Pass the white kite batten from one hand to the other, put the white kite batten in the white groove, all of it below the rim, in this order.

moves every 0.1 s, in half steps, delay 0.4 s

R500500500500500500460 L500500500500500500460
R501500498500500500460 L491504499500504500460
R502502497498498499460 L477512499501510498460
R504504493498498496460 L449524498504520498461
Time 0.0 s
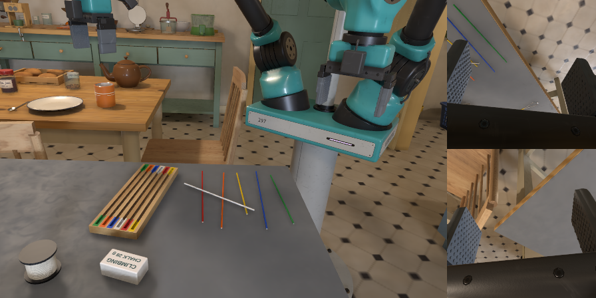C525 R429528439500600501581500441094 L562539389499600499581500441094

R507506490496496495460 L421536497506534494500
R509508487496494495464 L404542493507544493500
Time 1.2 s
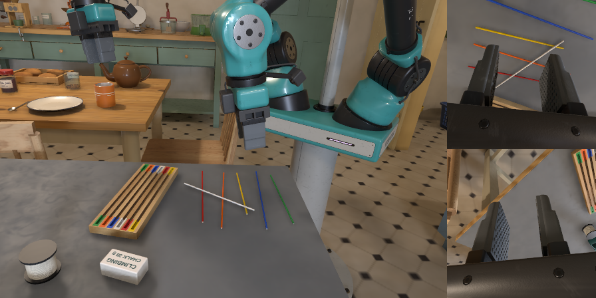C525 R437534428519598492587480455030 L514559386519598501505500400043

R509504489497496493500 L458554495495546492500
R505504492498496496500 L474544495496534495500
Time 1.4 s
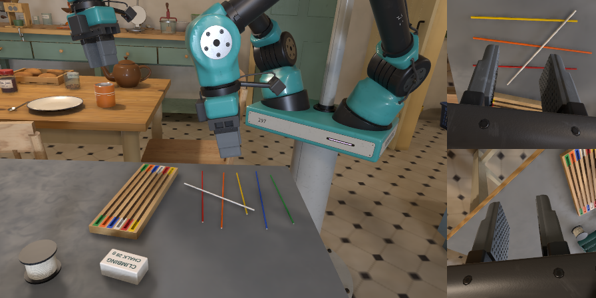C525 R439535426523597490588475459030 L505564384523597497485500401043

R503504495498498496500 L488532497498522496500
L497518498498512499500
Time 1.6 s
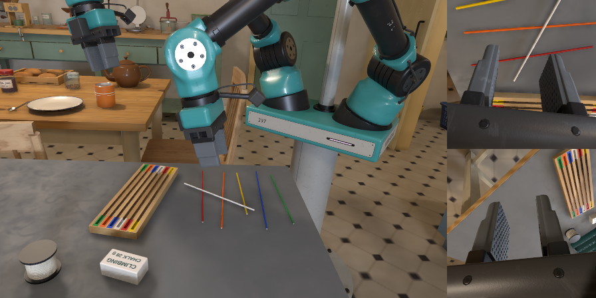C525 R441536424526596489588472461030 L498569384526596491465500406043

hold
hold
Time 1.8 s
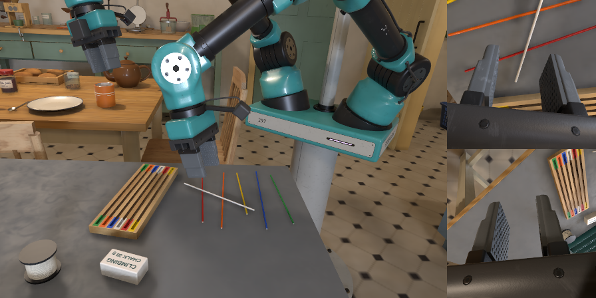C525 R441536423528595489588470463030 L495574383527595486453500412043

hold
L497504501500500500469
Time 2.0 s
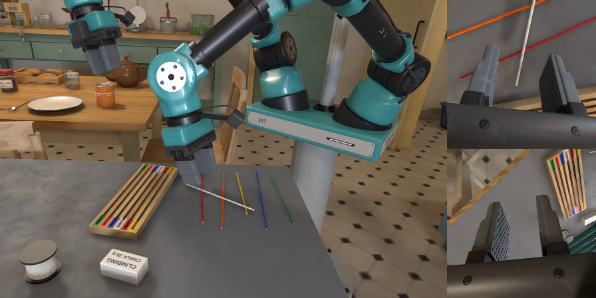C525 R441537423529595488588469463030 L495577383527595484448500414043

L493508503
L490512505
L490514505500498500500
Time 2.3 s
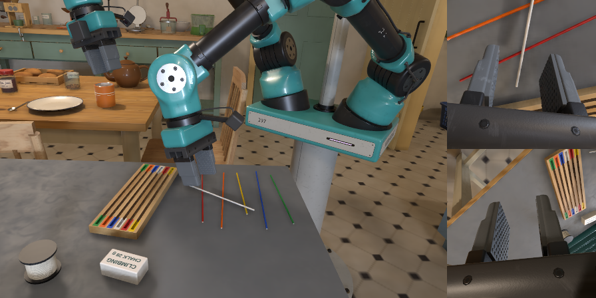C525 R441537423529595488588469463030 L495577383526595484448500415043

L491514503
L493512503
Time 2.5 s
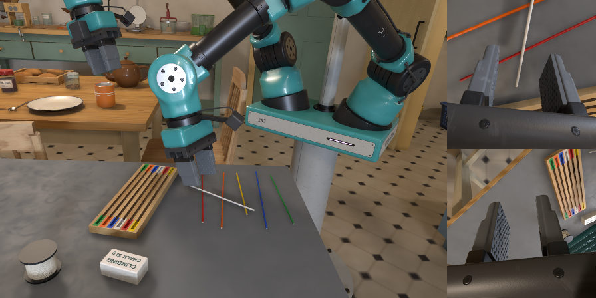C525 R441537423529595488587469463030 L494577383526595484448500415038

L496510502
L497510501
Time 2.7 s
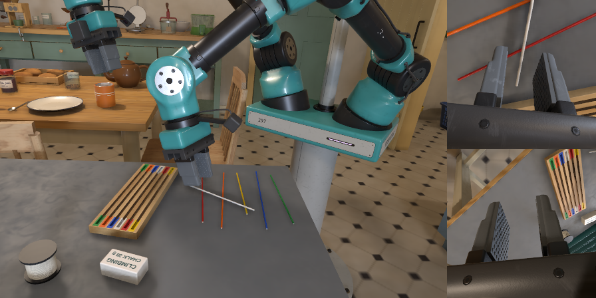C525 R441537423529595488587469463030 L493579384526595484448500415020

L500506500
L500504500
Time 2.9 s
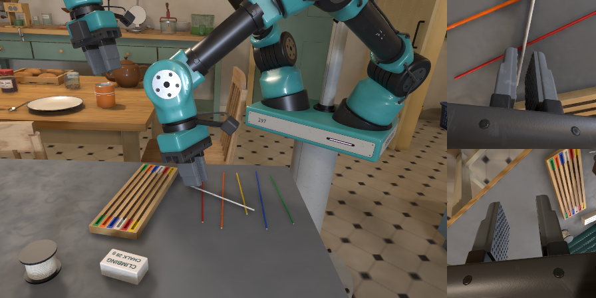C525 R441537423529595488587469463030 L492580384527595484449500414012

L500502500
L500502500500500500488
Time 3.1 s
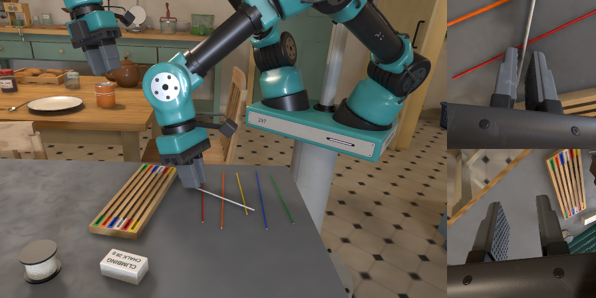C525 R441537423529595488588469463030 L492581384527595484449500414012

hold
hold
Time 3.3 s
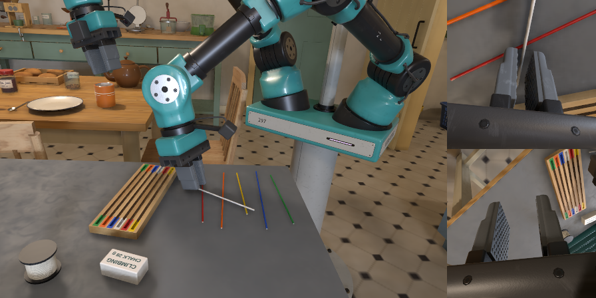C525 R441537423529595488588469463030 L492582384527595484449500414012

hold
hold
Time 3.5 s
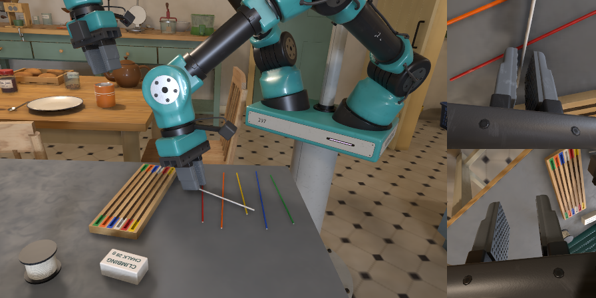C525 R441537423529595488587469463030 L492582384527595484449500414012

hold
R511506490499496497500 L500490500
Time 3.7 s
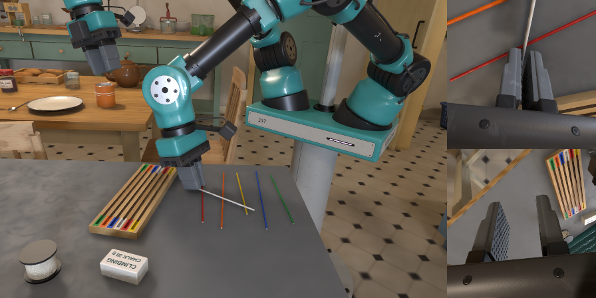C525 R441537423529595488587469463030 L492582384527595484449500414002

R521516478497492493500 L500478500499502502500
R539528458494486484500 L498464503494514506500
R551534443490480475500 L495456508487526509500
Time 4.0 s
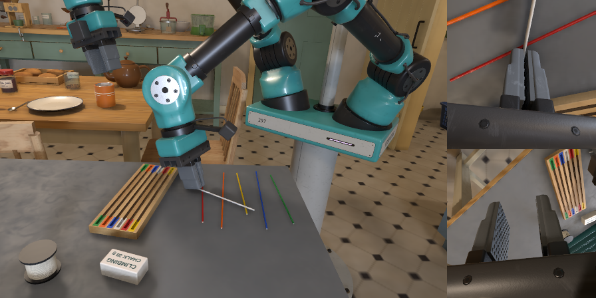C525 R441537423529595488587469463030 L492582384527595484449500414001

R560542429490476467500 L490454520483538515500
R558540428492474464500 L487462532481546519500
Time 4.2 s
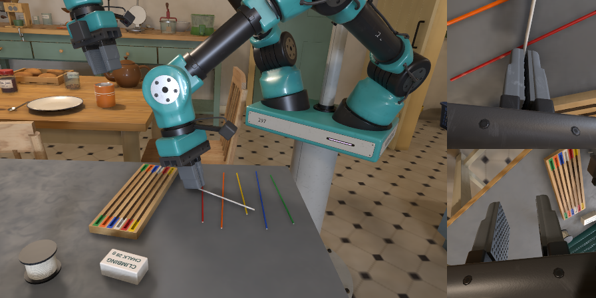C525 R443538422531595488588467465030 L492580384526595484449500414001

R562540430493470460500 L485470542480550523500
R561540435493470460500 L484480547484550525500
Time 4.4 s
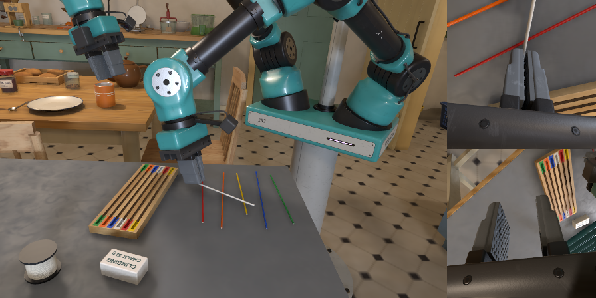C525 R448541417538592488587460471030 L491576385523595479443496418001

R559538445496472462500 L484484551487548525500
R557536456499474464500 L483488553489544524500
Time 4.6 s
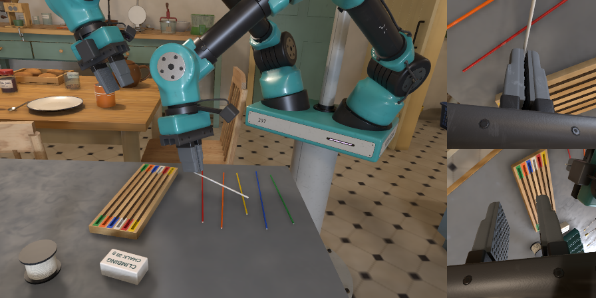C525 R454545409550586489583448481030 L490571388513594470431486429001

R559536467500476467500 L483488553491542525500
R562536478501480469500 L484486551495538523500
